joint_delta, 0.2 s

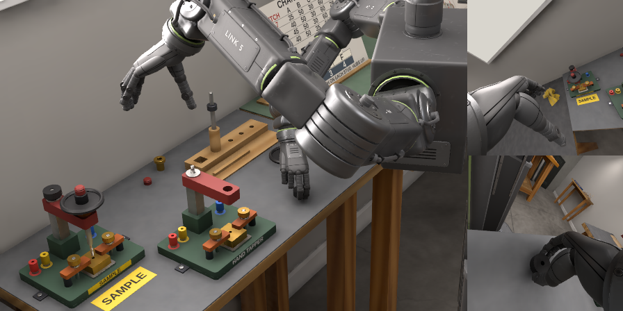R joints 72 61 -112 117 102 -41 -71, 317 -162 17, 0 0 -100, -35 94 0, 34, tips 13 15 105, 20 62 106, 5 61 106, -9 34 56, -18 33 50. L joints 165 67 -130 113 101 -81 40, 441 310 472, 0 0 -100, -100 0 0, 81, tips 13 10 103, 18 -89 104, 3 -90 105, -11 -90 102, -24 -88 86. Torso joints 799. Base. Camera 3 1350 1010, 26 -83 -50, -96 -26 -7

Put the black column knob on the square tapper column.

R500500500500500500500485t501508498i499497499m500497499r500499499l500500498 B500500500
